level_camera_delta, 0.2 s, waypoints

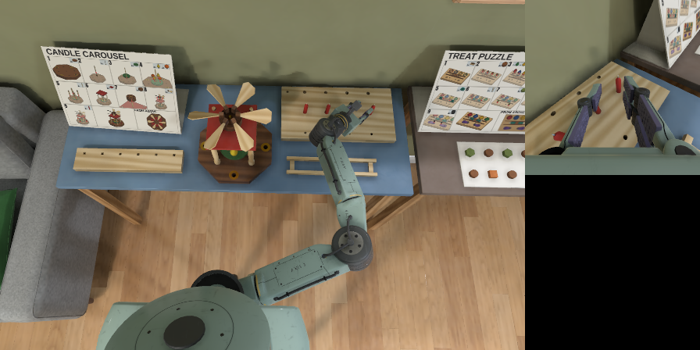R 336 1114 631, 63 48 60, 65 8 -75, 36. Base. Camera 1236, 0 94 33, 100 0 0

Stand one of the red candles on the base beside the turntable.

R521535506495495491500 B500500500
